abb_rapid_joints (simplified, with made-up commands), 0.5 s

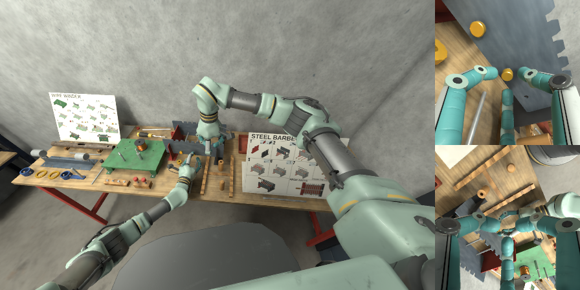R joints 83 18 -80 90 -139 121 105, 522 -55 1072, 1 0 -100, -24 97 0, 24, tips 0 -20 133, 18 10 133, -18 10 133. L joints 31 15 -65 68 95 38 107, 647 32 880, 95 -31 -7, 7 -2 100, 33, tips 0 25 147, 21 -12 146, -22 -12 146. Torso joints 486. Base. Camera 107 -13 1522, 68 -11 -72, -16 -99 0
T_ROB_R: MoveAbsJ [83.5,18.4,-79.9,90.0,-138.5,121.1,104.8], v10, fine, tool0;
T_ROB_R: g_MoveTo 24.4;
T_ROB_R: Set_thumb [0.0,-20.0,132.7];
T_ROB_R: Set_index [17.7,10.3,132.8];
T_ROB_R: Set_middle [-17.5,9.9,132.8];
T_ROB_L: MoveAbsJ [30.7,15.1,-65.1,67.6,94.8,38.0,107.2], v10, fine, tool0;
T_ROB_L: g_MoveTo 33.4;
T_ROB_L: Set_thumb [0.0,24.7,146.7];
T_ROB_L: Set_index [21.5,-11.9,146.3];
T_ROB_L: Set_middle [-21.5,-12.5,146.4];
Set_torso [485.5];
Set_base [0.0,0.0,0.0];

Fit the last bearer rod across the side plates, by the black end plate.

T_ROB_R: MoveAbsJ [83.5,18.4,-79.9,89.9,-138.5,121.1,104.8], v10, fine, tool0;
T_ROB_R: g_MoveTo 24.2;
T_ROB_R: Set_thumb [0.0,-20.5,132.6];
T_ROB_R: Set_index [17.4,10.3,133.3];
T_ROB_R: Set_middle [-17.5,9.8,132.9];
T_ROB_L: MoveAbsJ [29.6,14.1,-64.1,71.6,99.1,39.2,99.4], v50, fine, tool0;
T_ROB_L: g_MoveTo 33.3;
T_ROB_L: Set_index [21.3,-11.7,146.3];
T_ROB_L: Set_middle [-22.1,-12.0,146.5];
